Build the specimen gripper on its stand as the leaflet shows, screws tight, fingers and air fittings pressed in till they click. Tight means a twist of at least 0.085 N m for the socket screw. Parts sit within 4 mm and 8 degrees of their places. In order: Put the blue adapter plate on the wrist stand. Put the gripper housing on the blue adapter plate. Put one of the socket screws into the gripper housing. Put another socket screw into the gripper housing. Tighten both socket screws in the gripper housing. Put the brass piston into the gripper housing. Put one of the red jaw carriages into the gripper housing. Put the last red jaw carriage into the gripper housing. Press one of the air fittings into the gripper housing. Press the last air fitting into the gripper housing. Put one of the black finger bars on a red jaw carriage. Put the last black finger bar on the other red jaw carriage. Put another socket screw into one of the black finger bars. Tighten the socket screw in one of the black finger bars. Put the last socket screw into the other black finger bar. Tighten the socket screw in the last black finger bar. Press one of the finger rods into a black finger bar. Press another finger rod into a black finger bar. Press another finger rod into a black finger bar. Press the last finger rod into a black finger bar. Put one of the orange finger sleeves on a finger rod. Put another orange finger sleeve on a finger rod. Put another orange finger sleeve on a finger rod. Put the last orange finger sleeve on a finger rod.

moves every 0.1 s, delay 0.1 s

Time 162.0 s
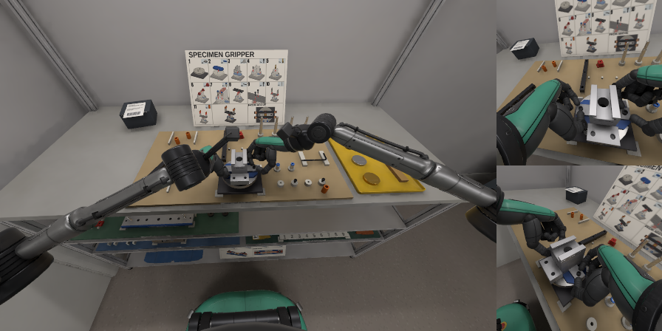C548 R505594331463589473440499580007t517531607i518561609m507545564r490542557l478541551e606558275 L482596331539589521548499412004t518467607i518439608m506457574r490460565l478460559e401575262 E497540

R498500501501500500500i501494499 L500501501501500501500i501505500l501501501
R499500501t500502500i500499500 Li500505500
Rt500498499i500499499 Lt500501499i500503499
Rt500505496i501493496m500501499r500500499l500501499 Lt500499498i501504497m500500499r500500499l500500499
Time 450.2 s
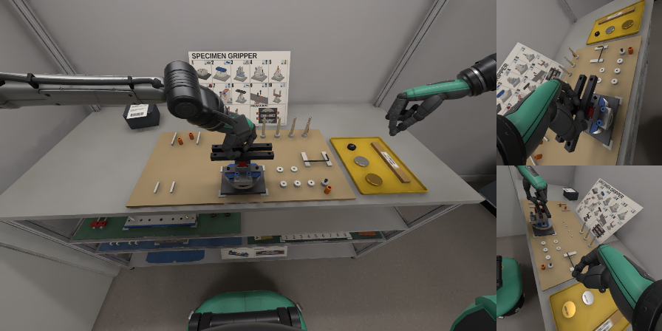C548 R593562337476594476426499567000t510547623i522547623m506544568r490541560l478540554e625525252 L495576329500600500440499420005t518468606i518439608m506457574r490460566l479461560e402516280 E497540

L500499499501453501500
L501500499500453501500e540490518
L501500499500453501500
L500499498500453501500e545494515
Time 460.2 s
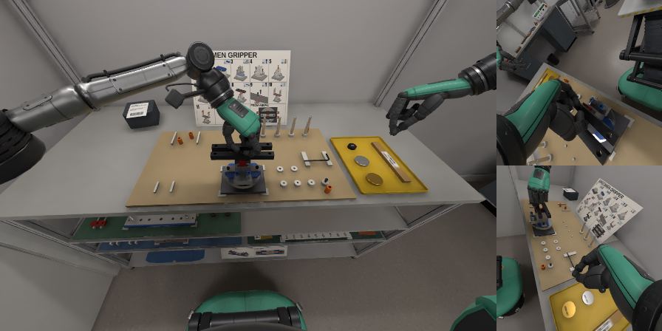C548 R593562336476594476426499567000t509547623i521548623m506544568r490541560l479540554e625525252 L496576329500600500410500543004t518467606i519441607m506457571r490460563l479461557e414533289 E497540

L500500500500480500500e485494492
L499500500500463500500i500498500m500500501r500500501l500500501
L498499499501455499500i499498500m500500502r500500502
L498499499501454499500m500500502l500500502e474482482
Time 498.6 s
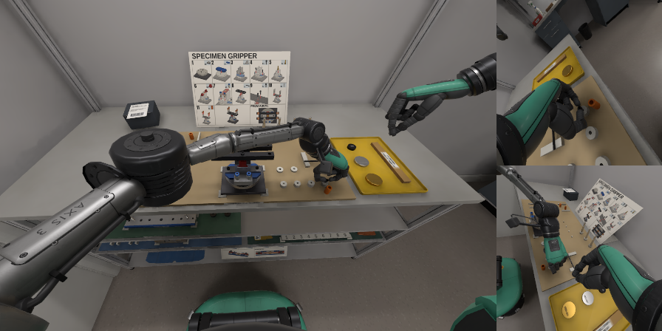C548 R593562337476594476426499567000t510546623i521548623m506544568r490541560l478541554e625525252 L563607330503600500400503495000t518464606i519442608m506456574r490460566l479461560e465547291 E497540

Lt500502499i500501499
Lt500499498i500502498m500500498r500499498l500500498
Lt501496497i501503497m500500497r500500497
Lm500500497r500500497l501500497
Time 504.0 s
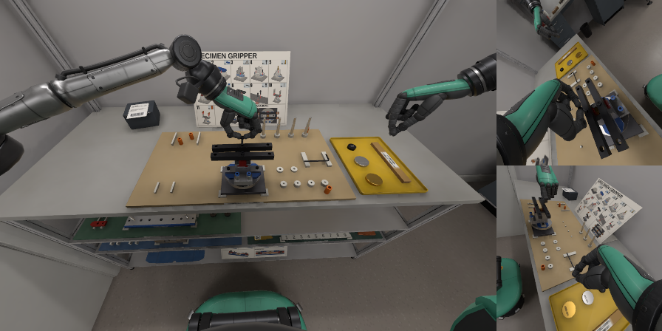C548 R593562337476594476426499568000t510546623i521548623m506544568r490541560l478541554e625526251 L497571339502600502400502495000t518465606i519445607m507455563r490457556l478458551e408533286 E497540

L499501499
L500501500
L500502500
L500503500
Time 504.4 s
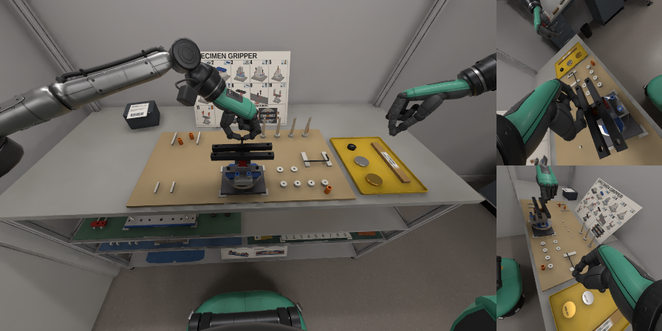C548 R593562337476594476426499568000t510546623i521548623m506544568r490541560l478541554e625526251 L496572338503600502400503495000t518465606i519445607m507455563r490457556l478458551e408533286 E497540

L500503500
L500504500
L500505499
L500505499
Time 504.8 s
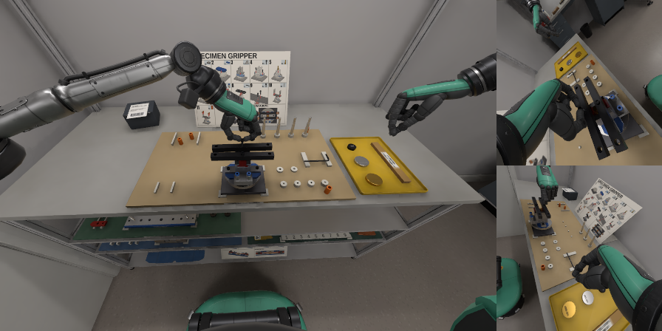C548 R593562337476594476426499568000t510546623i521548623m506544568r490541560l478541554e625526251 L496574339503600502400503495000t518465606i519445607m507455563r490457556l478458551e408534286 E497540

L500504500
L499503500
hold
L500500500
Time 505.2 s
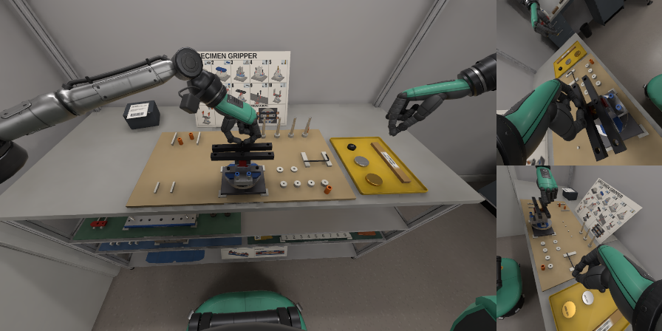C548 R593562337476594476426499568000t510546623i521548623m506544568r490541560l478541554e625526251 L496576338503600502400503495000t518465606i519445607m507455563r490457556l478458551e408535286 E497540

hold
hold
Lt500497499i500502499
Lt500501500i500501500
Li500499500
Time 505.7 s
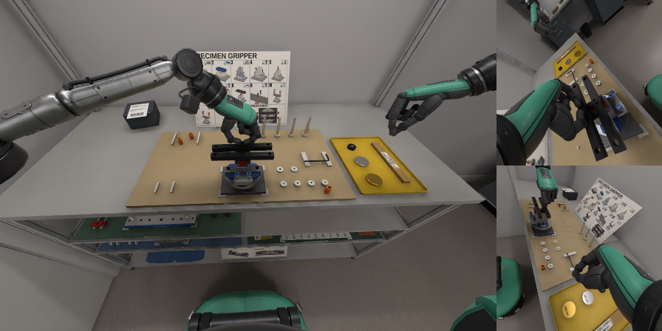C548 R593562337476594476426499568000t510546623i521548623m506544568r490541560l478541554e625526251 L496576339503600502400503495000t518465606i519445608m507455563r490457556l478458551e408535286 E497540

Lt500502500i500498500
Lt500502500i500497500
Lt500503500i499495500m500501503r500502502l500501502
Lt500501500m500501506r500501504l501502503
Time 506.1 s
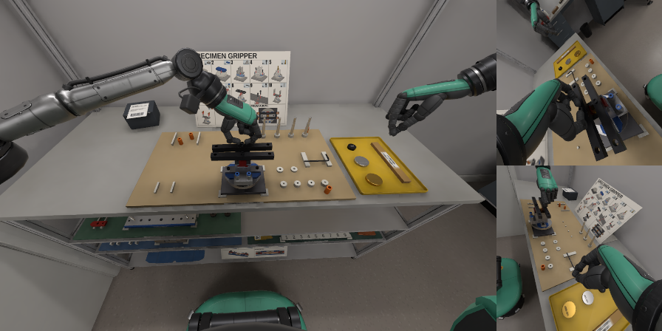C548 R593562337476594476426499568000t510546623i521548623m506544568r490541560l478541554e625526251 L496576339503600502400503495004t518467606i519442608m507455563r490457556l478458551e408535286 E497540

Li499497500r500503504l501502505
Lm500500506r500501505l500500504
Lm500500506r500500504l500500503
Lr500500504l500500502
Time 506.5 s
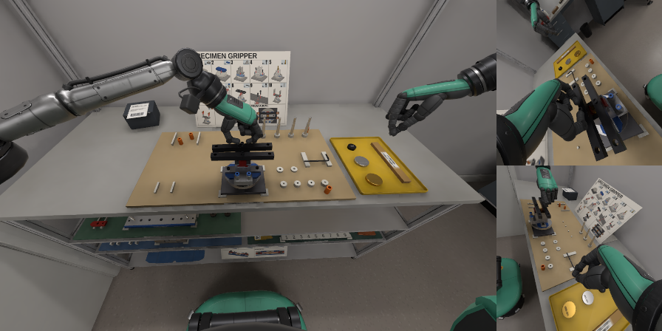C548 R593562337476594476426499568000t510546623i521548623m506544568r490541560l478541554e625526251 L496576339503600502400503495006t518468606i518438608m507456570r490460562l478460556e408535286 E497540

Lr500500502l500500502
Lr500500502
L499500500499489502500t500499500i500501500r500500502
L497500499497469507500l501501501e492479495
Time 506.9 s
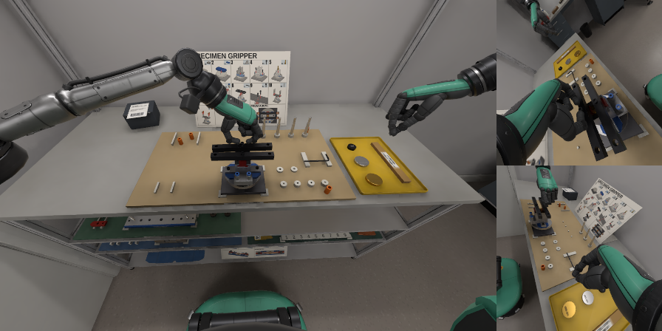C548 R593562337476594476426499568000t510546623i521548623m506544568r490541560l478541554e625526251 L496576339502600502400502493006t518468606i518438608m507456574r490459565l478460559e408535286 E497540

L496500499497455507500
L498499499499451503500
L499499498500450501500
L499499498500450500500e507481502
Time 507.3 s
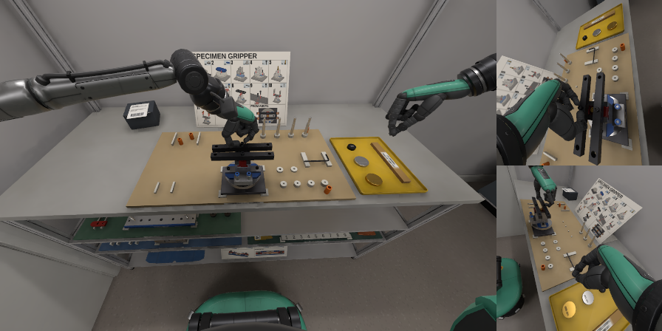C548 R593562337476594476426499568000t510546623i521548623m506544568r490541560l478541554e625526252 L495576338495600496425494434004t518467606i518439608m507456574r490460566l479461560e405526284 E497540

L500500499500450500500
L500500499500450500500
L500499499501450500500e531486513
L500499498501449501500
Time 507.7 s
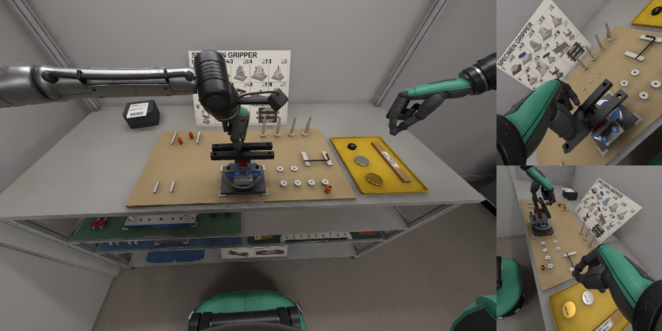C548 R593561336476594476426499568000t510546623i521548623m506544568r490541560l478541554e625525251 L495575337500600493489494401004t518467606i518439608m507456574r490460566l479461560e410520286 E497540

L501499498500449501500
L501500498499450501500
L501500499500450501500e543502512
L502500498500450501500e543493507
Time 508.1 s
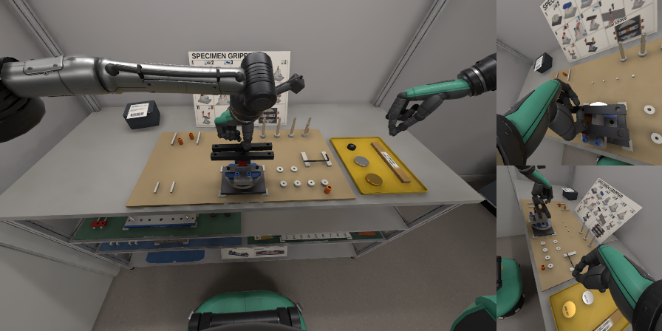C548 R593562337476594476426499568000t510546623i521548623m506544568r490541560l478541554e625525251 L495575337504600495560494420004t518467606i518439608m507456574r490460566l479461560e425517292 E497540

L501500498499461501500t500496500i501505500e535486502
L500499499499481501500
L498499500i501505500
L498500500t500500501i500505500
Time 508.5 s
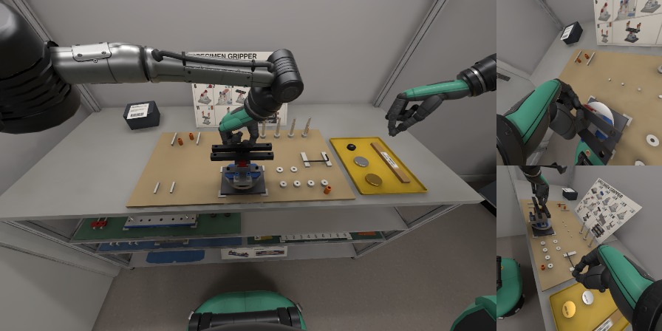C548 R593562337476594476426498568000t510546623i521548623m506544568r490541560l478541554e624526252 L495576337505600497589494454000t518464606i519443608m507456574r490460566l479461560e438514293 E497540

L499500500t500499498i500504498r500500499
L500500500500501500500t500498498m500500499r500500498l500500499
Lt500495497i501503498m500500498l500500498
L500500499t501494498r500500498
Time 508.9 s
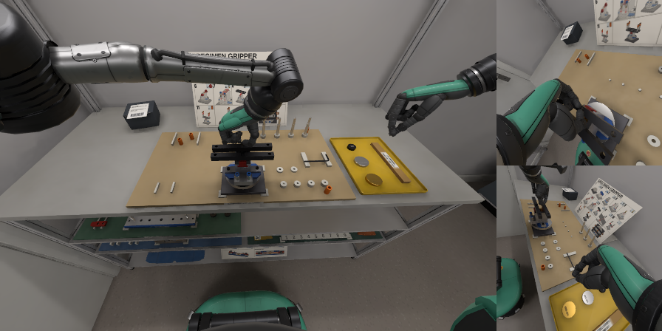C548 R593562337476594476426499568000t510546623i521548623m506544568r490541560l478541554e625526252 L495576337505600497588494453000t518465606i519445608m507456573r490460565l479461559e438514293 E497540

Li501505498m500500498
Lt501493497r500499498l500499499
Li501506497m500500498l500499499
L500501500500511500500t500492496i501507496
L499501500500531500500
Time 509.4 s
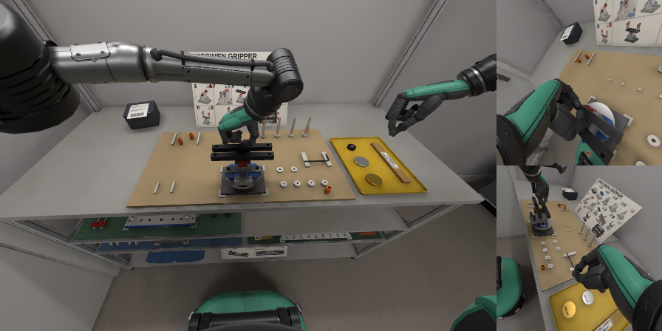C548 R593562337476594476426499568000t510546623i521548623m506544568r490541560l478541554e625526252 L495576337505600497588494453000t518465606i519445608m507456571r490459563l478460557e438514293 E497540

L499501500499546500500t501491495i502508496r500500499l501500499e465493492
L499501501499552500500
L500501501500553500500t501489495i501509495m500500499
L501501501500552500500e460505487
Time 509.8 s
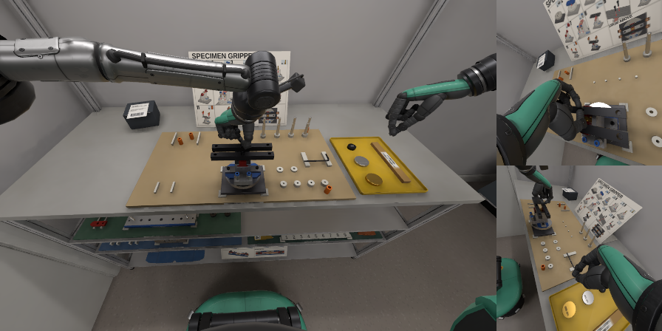C548 R593562337476594476426499568000t510546623i521548623m506544568r490541560l478541554e625526252 L495575337502600494548494412000t518465606i521445608m507456570r490459562l479460556e426512291 E497540

L501501500500552500500t502488493i501510494r500500499l500500499
L501501500500553500500e466510486
L501502500500552500500t502487492i502511493m500500499
L501501500500550500500
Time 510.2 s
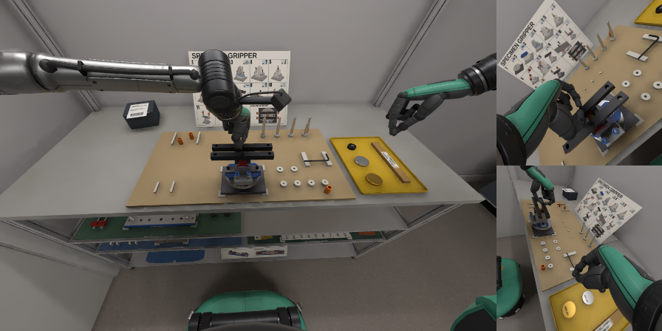C548 R593562337476594476426498568000t510546623i521548623m506544568r490541560l478541554e625526251 L495575338497600494473494404000t517464606i522445608m507456569r490459561l479460555e411515285 E497540

L501501500500548500500t504486492i500512493r499499499l500500499
L501501501500547499500
L501501500499548499500
L501501500499550500500t503485491i503513492m500500499r500500499e514521511
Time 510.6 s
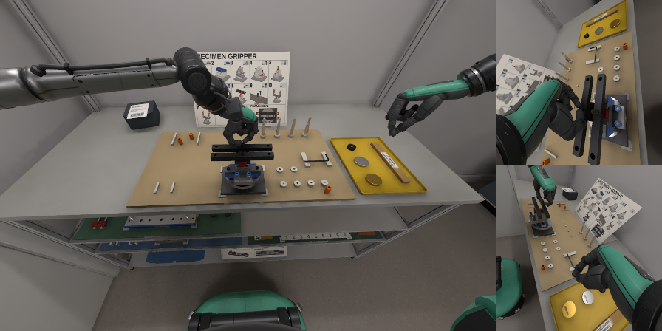C548 R593562337476594476426499568000t510546623i521548623m506544568r490541560l478541554e625526252 L496576338494600498416494446000t517464606i519445608m507456568r490458560l478460554e406523284 E497540

L501501499500552500500
L501501499500553500500t503483490i503514491m500500498l500499499e530514516
L501501499499548500500
L501501499499529499500t503482489i503515490r500499499
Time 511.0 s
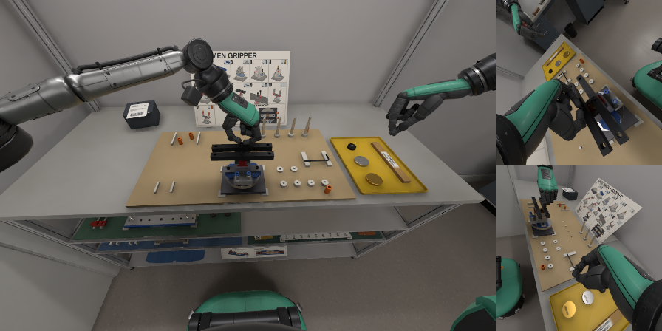C548 R593562336476594476426499568000t510546623i521548623m506544568r490541560l478541554e625526251 L496575338494600503402493518000t517464606i519445608m507456567r490459559l478460554e415530289 E497540

Lt502487492i502511493r500500499
L498501500500502500500t501496498i501504498r500501500
L497501500500501501500t500501500i499500500m500500501r500501501
Lt500502500i499499500
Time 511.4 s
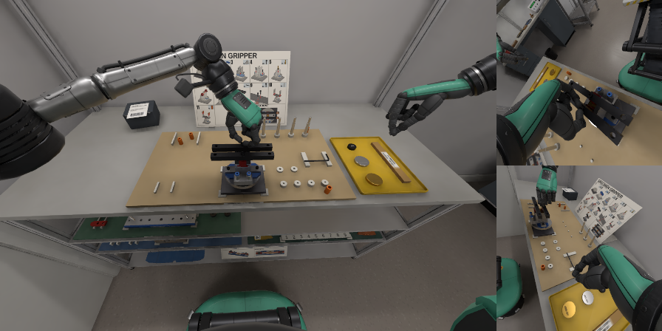C548 R593562337476594476426499568000t510546623i521548623m506544568r490541560l478541554e625526251 L497575338495600504410494543000t517464606i520445608m507456566r490458559l478459553e420532292 E497540

L498501501500501500500t500503500i499497500
Lt500504500i499497500
L499500500500495500500i499496500
L499500500500473500500t500501500e478494491
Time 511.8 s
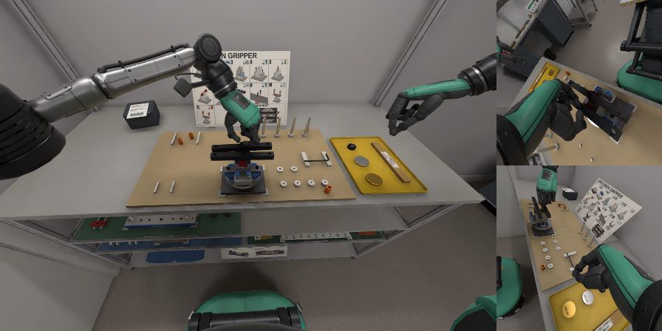C548 R593562337476594476426499568000t510546623i521548623m506544568r490541560l478541554e625526251 L496576338495600504410494544003t517467606i519442608m507456567r490459559l478459553e420532292 E497540

L498500500501452500500l500501501
L498499499501446499500i500499500m500500504r500500502
L499499499501449498500l500500503e475480484
L499499499501451499500r500500502l500500502
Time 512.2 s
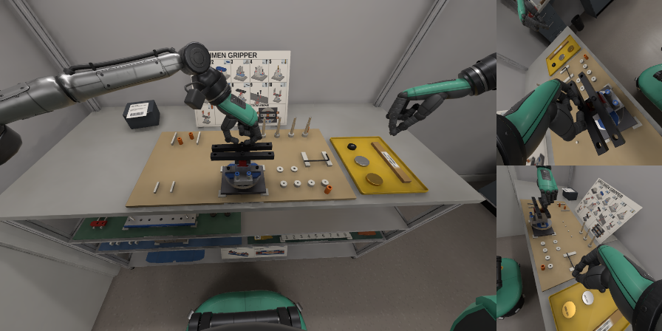C548 R593562336476594476426499568000t510546623i521548623m506544568r490541560l478541554e625525251 L495576338493600500401493488005t517468606i518440608m507456568r490459560l478460554e409528286 E497540

L499499499500452499500t501500500m500500503r500501503
L500500498500452499500r500501503l500500502
L500499499501451500500m499500502r500500502e508489503
L500499499501450500500m499500502r500500502l501500502
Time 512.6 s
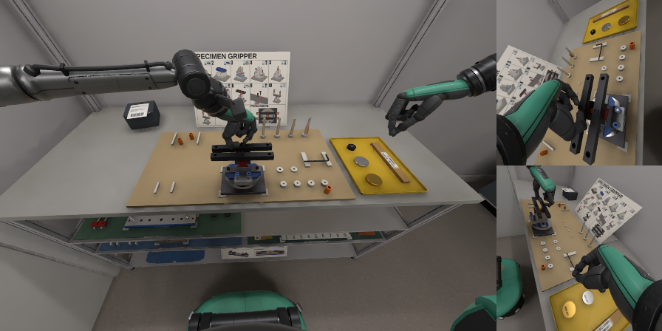C548 R593562337476594476426499568000t510546623i521548623m506544568r490541560l478541554e625526252 L495576338495600496434494425005t517468606i518439608m507457572r490460564l478460556e406519283 E497540

L500499499501447500500r500500502
L500499499501443500500m500500501
L501499498500440500500l500501501e545492517
L501499498500440501500e551489515
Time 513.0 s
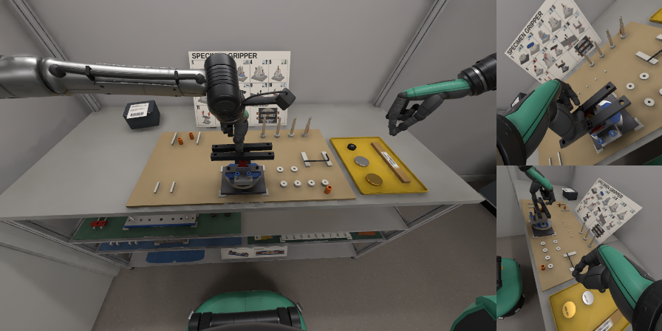C548 R593562337476594476426499568000t510546623i521548623m506544568r490541560l478541554e625525251 L495576337501600494506494400005t518467606i518439608m506457574r490460566l478460558e415516288 E497540

L501499498500440501500e552492512
L501500498500441501500t500499500i500502500l501500501
L501499499500460501500t500495500i500505500
L499500499499484501500
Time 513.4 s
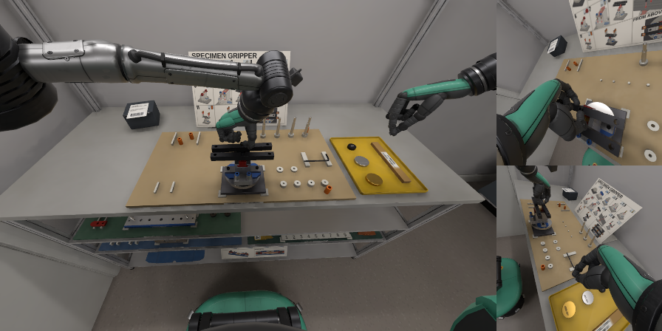C548 R593562337476594476426498568000t510546623i521548623m506544568r490541560l478541554e625525251 L495576337505600497581494442005t518467606i518439608m506457574r490460566l478461559e435514293 E497540

Li501505500
Lt500503500i501505500
L500500499500501500500i501505500
Lt501494496i501506496m500500499r500500499l500500499
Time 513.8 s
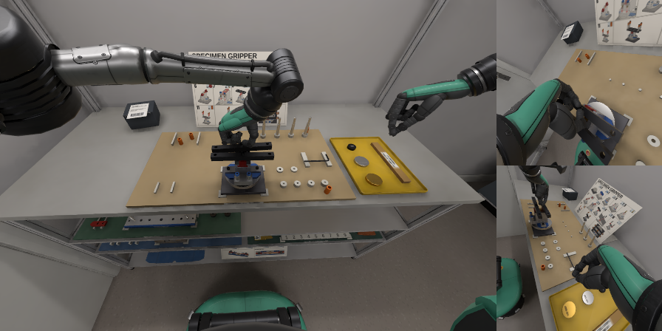C548 R593562337476594476426499568000t510546623i521548623m506544568r490541560l478541554e625526252 L495576337505600497589494454000t518465607i519445608m506457574r490460566l479461560e438515294 E497540

L500500500t501493497m500500498r500500497l500500498
L500500500500502500500m500500497l500500497
L500500501499517500500i501506497r500500497
L499500501499537500500t500493497m500500498r500499498e474492494
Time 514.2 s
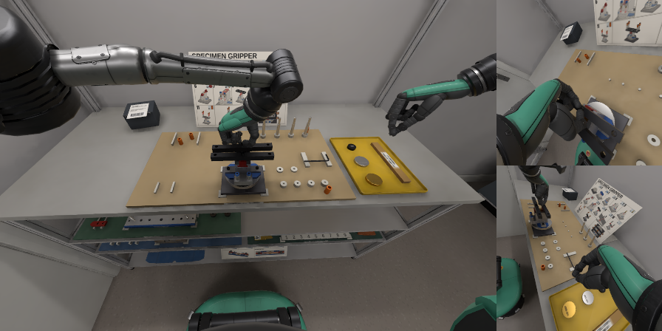C548 R593562337476594476426499568000t510546623i521548623m506544568r490541560l478541554e625526252 L495576336505600497588494453000t518465606i519446608m506457572r490460564l479461558e438515294 E497540

L499500501500548500500i501507496l500500499
L500501501500551500500t501491496i502508495m500500498r500499499
L500501501500552501500e460502488
L501501501500552500500t501490495i502510495r500500499l500500499
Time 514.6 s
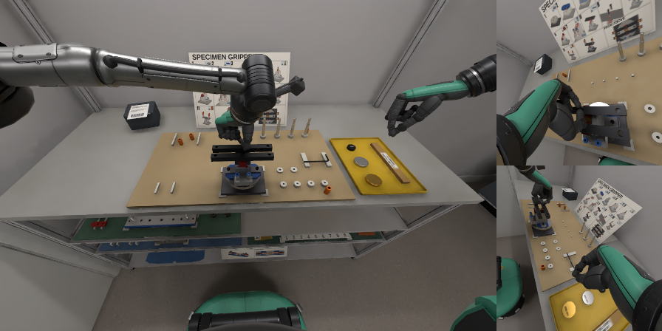C548 R593562337476594476426499568000t510546623i521548623m506544568r490541560l478541554e625526252 L495576337502600494542494410000t518465606i519446608m506456570r490459562l479460556e424514291 E497540

L502501501499552500500e463509486
L501501500499552500500t501489494i500511494
L501501500500551500500
L501502500500550499500t501487493i502512492m500500499r500499499l501499499
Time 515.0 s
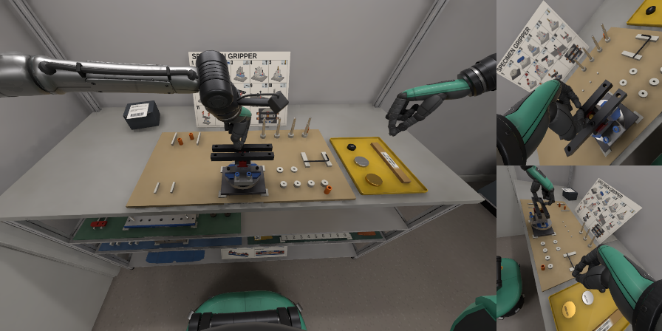C548 R593562337476594476426498568000t510546623i521548623m506544568r490541560l478541554e625526251 L495576338496600494466494406000t518465607i519446608m506457569r490459561l478460555e410516285 E497540

L501502500499549499500e493516499
L501502500499548500500t502486492i502513492
L501502500499548500500
L501502500499550500500t502485491i502514491m500499499r500500499
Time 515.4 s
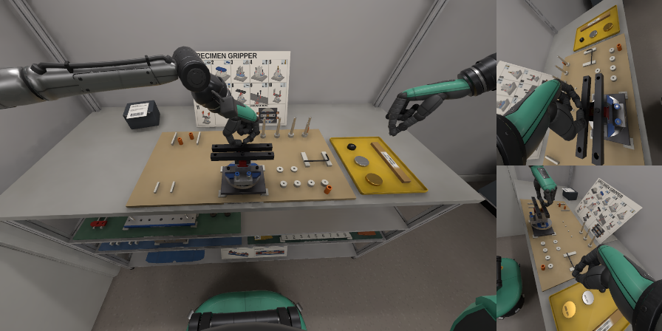C548 R593562336476594476426499568000t510546623i521548623m506544568r490541560l478541554e625526252 L496575338494600499412494453000t518465607i520446608m506457568r490458560l479459554e406523284 E497540

L501501499499551500500
L500501499499552500500t502484490i503515490l500500499e533512516
L501502499498541500500
L500502499498520500500t502483489i503516489m500500499r499500499
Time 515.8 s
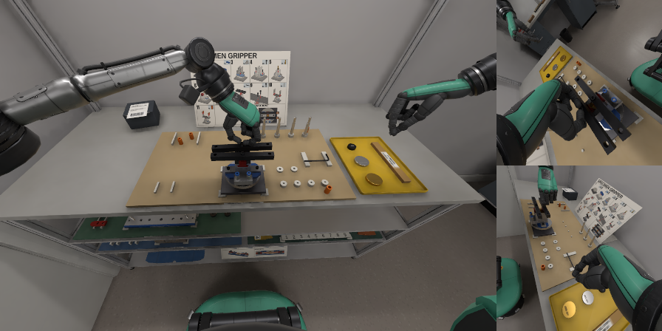C548 R593562337476594476426499568000t510546623i521548623m506544568r490541560l478541554e625526251 L496575338494600504404493526000t518465607i519446608m506456567r490458560l479459554e416531290 E497540

L498502499499506500500t501491495i501508495
L497501500t500500501i500501500m500500501r500500501
L497501501t500501500i500499500m500500501r501500501l500500501
Lt500502500i500498500
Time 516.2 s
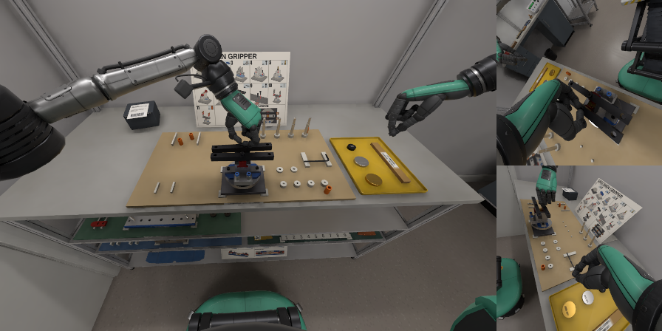C548 R593562337476594476426499568000t510546623i521548623m506544568r490541560l478541554e625526252 L496576338496600504410494543000t518465607i519446608m506456566r490459559l478459554e420532292 E497540

Lt500503500i500498500
Lt500504500i500497500
Li499496500
Lt500501500i499496500
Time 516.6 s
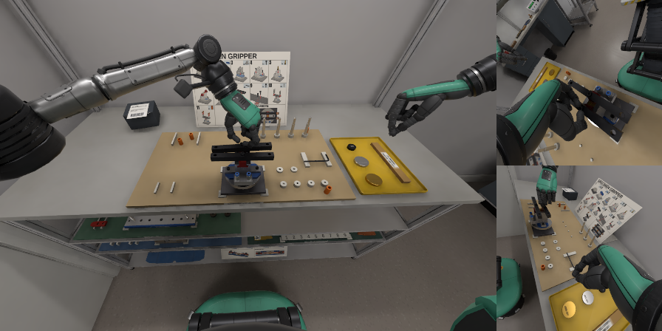C548 R593562337476594476426499568000t510546623i521548623m506544568r490541560l478541554e625526252 L496576338495600504410494543003t517467607i519443608m506456567r491459560l478459554e420532292 E497540

Li500497500
Lt500499500i500498500m500500502r500500502l500500501
Lm500501504r499500502l501501503
L500500500499501500500t500499500m500501505r499500503l501502503
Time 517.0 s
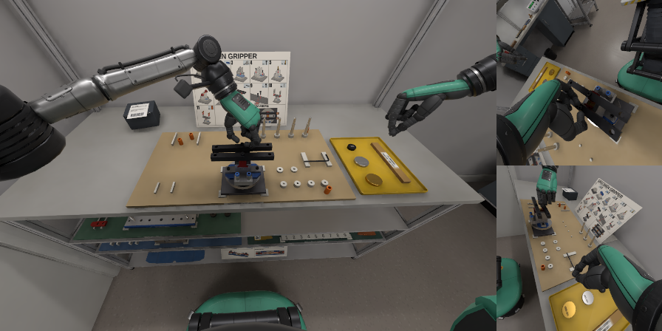C548 R593562337476594476426499568000t510546623i521548623m506544568r490541560l478541554e625526252 L496576338495600504410494543006t517468607i518439608m506456568r491459560l478459555e420532292 E497540

Lm500500504l501501503
L500500499500494500500i500501500r500500502l500500502
L500500499500477500500m500500502r500500502
L498500500500461500500l500500501e470491487
